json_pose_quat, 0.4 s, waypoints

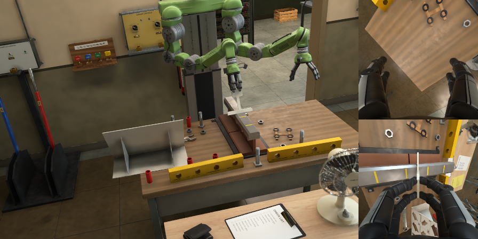R 490 77 277, 42 1 -91, 91 3 42, 0, tips 19 -7 146, 18 7 146, -18 6 146, -18 -8 145. L 482 500 270, 25 0 -97, -68 -71 -18, 126, tips 18 74 147, 18 -74 147, -18 -74 147, -18 74 147. Base. Camera 2199 -454 1099, -87 9 -48, 17 98 -12
{"right": {"position": [0.490, 0.077, 0.277], "rotation": [0.151, 0.680, 0.700, 0.156], "gripper": 0.000, "thumb": [0.019, -0.007, 0.146], "index": [0.018, 0.007, 0.146], "middle": [-0.018, 0.006, 0.146], "ring": [-0.018, -0.008, 0.145]}, "left": {"position": [0.482, 0.500, 0.270], "rotation": [0.050, -0.917, 0.378, -0.118], "gripper": 0.126, "thumb": [0.018, 0.074, 0.147], "index": [0.018, -0.074, 0.147], "middle": [-0.018, -0.074, 0.147], "ring": [-0.018, 0.074, 0.147]}, "base": [0.000, 0.000, 0.000]}

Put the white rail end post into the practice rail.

{"right": {"position": [0.546, 0.076, 0.277], "rotation": [0.007, 0.699, 0.715, 0.015], "thumb": [0.019, 0.026, 0.123], "index": [0.018, -0.038, 0.109], "middle": [-0.018, -0.037, 0.110], "ring": [-0.018, 0.035, 0.110]}, "left": {"position": [0.482, 0.500, 0.269], "rotation": [0.050, -0.917, 0.378, -0.117]}}
